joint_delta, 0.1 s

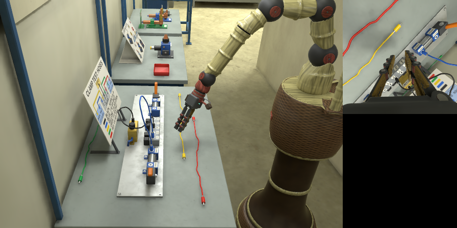R joints -15 19 61 69 70 13 -23, 672 232 983, 37 32 -87, 39 80 46, 30. Torso joints 415. Base. Camera 520 1502 1880, 13 -83 -54, -98 -18 3

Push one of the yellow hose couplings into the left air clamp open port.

R483573360582307500517500 B500500500
